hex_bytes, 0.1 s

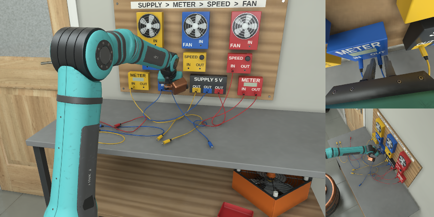R 45 398 1260, 14 75 64, 98 0 -22, 24. Camera 499, -1 37 93, 100 2 0

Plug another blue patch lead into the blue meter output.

7FF8017F9800800800C8F
